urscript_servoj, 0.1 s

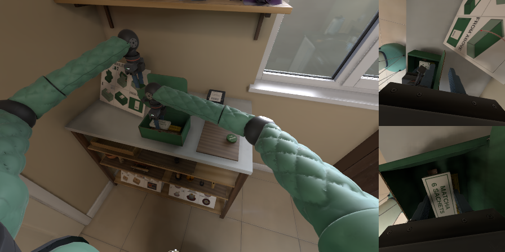R joints 67 -1 -78 77 64 -95 -9, 749 278 66, 0 0 -100, 99 -13 0, 54. L joints 69 51 -58 93 77 -106 -61, 840 392 258, 1 0 -100, 99 -13 1, 34. Torso joints 768. Base. Camera 148 20 669, 70 10 -70, 15 -99 0
servoj([1.1664, -0.0161, -1.3697, 1.3415, 1.1220, -1.6626, -0.1513]) # right
rq_move(129) # right
servoj([1.2049, 0.8921, -1.0044, 1.6292, 1.3373, -1.8436, -1.0674]) # left
rq_move(176) # left
set_torso([0.768])
set_base([0.000, 0.000, 0.0000])

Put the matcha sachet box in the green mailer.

servoj([1.1423, -0.0181, -1.3833, 1.3217, 1.0992, -1.6343, -0.1634]) # right
rq_move(139) # right
servoj([1.2041, 0.8934, -1.0039, 1.6292, 1.3378, -1.8424, -1.0688]) # left
set_base([0.000, 0.000, 0.0002])
